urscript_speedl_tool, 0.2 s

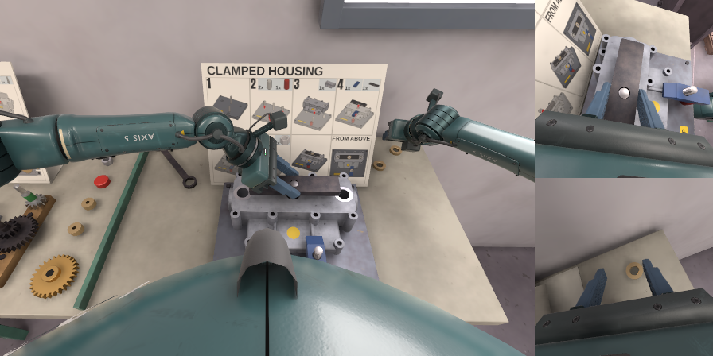R 368 507 540, 12 77 63, 98 0 -19, 58. L 53 440 331, 70 72 -2, -2 0 -100, 42. Base. Head 0 52. Camera 1419, 0 79 62, 100 0 0

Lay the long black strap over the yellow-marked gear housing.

speedl(in_tool([0.000, 0.000, 0.000, 0.00, 0.00, 0.00]), a=5) # right
rq_move(120) # right
speedl(in_tool([-0.038, 0.003, 0.039, 0.00, 0.00, 0.00]), a=5) # left
rq_move(181) # left
set_base([0.000, 0.000, 0.00])
set_head([0.00, 0.00])
